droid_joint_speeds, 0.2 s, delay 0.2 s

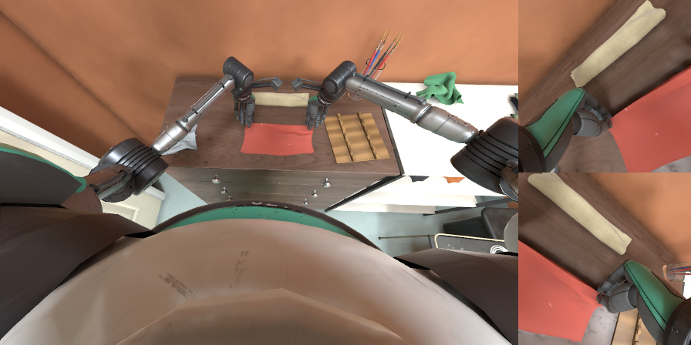R joints 59 36 -77 82 54 -69 47, 502 -139 187, -37 -1 -93, 93 4 -37, 0, tips 15 37 124, 21 50 126, 5 49 125, -13 47 121, -27 49 109. L joints 36 16 -41 81 24 -87 38, 492 86 185, -39 -1 -92, -92 -3 39, 0, tips 15 -40 125, 21 -53 126, 4 -50 126, -13 -47 122, -28 -49 109. Torso joints 355. Base. Head 6 66. Camera 72 6 719, 38 4 -92, 10 -99 0

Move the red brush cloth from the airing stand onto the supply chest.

[0.04, -0.20, 0.02, -0.38, 0.14, -0.03, -0.21, 1.00, 0.000, 0.000, 0.000, 0.000, 0.000, 0.000, 0.000, 0.000, 0.000, 0.000, 0.000, 0.000, 0.000, 0.000, 0.000, 0.11, -0.09, 0.01, -0.28, 0.06, 0.04, -0.10, 1.00, 0.000, 0.000, 0.000, 0.000, 0.000, 0.000, 0.000, 0.000, 0.000, 0.000, 0.000, 0.000, 0.000, 0.000, 0.000, 0.000, 0.000, 0.000, 0.00, 0.00, 0.00]
